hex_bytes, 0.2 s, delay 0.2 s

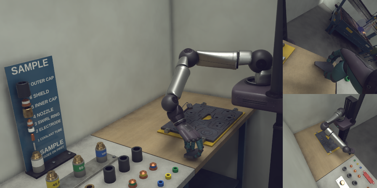R 184 691 1181, 1 100 -1, 66 -1 -75, 34, tips 15 21 124, 24 68 125, 6 71 125, -10 40 62, -21 39 56. Base. Camera 723, -2 33 94, 100 6 0

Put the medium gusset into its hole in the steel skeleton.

A6B6C37E48118027BBCDF8068147F47FB7F37FB7FC7F37FC8018057EC7FC8017EE800800800
